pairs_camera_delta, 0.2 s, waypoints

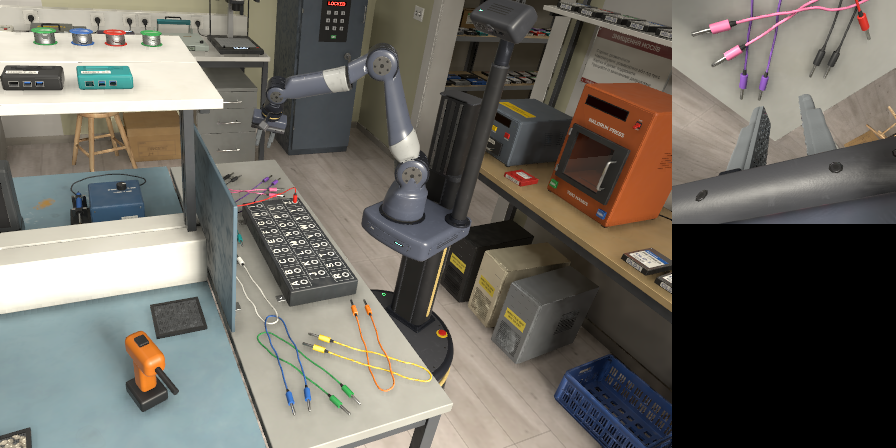R -251 -281 1801, -30 62 72, -95 -16 -26, 29. Base. Camera 924, 12 -85 -52

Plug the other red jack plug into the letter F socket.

position x=-34 y=-5 z=+4 rotation rx=+9.0 ry=-2.0 rz=+1.0
